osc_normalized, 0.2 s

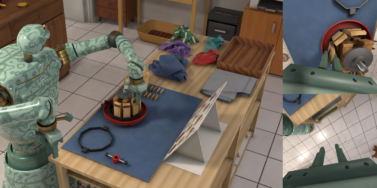R 536 -370 293, 0 1 -100, 95 -30 0, 34. L 565 253 142, 0 1 -100, -95 31 0, 13. Base. Camera 1311 -1154 1297, -37 73 -57, 89 46 1

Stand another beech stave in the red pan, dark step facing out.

[0.000, 0.000, 0.000, 0.000, 0.000, 0.000, 0.38, -0.007, 0.002, -0.031, 0.000, 0.000, 0.000, 1.00, 0.000, 0.000, 0.000]
